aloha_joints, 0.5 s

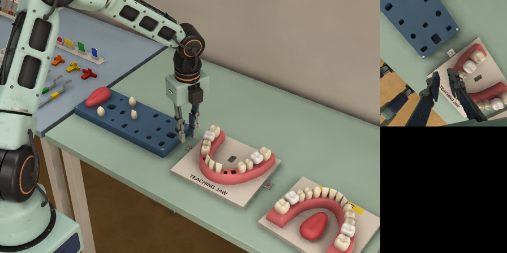R joints -24 42 -43 100 36 52 79, 534 -58 105, 1 0 -100, 92 -39 0, 22. Torso joints 404. Base. Camera -326 -671 1002, 63 44 -64, 58 -81 1
[-0.426, 0.738, -0.744, 1.742, 0.622, 0.907, 1.380, 0.16, 0.404, 0.000, 0.000, 0.000]

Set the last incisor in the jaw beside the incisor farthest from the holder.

[-0.618, 0.786, -0.661, 1.629, 0.577, 0.932, 1.445, 0.16, 0.403, 0.000, 0.000, 0.000]
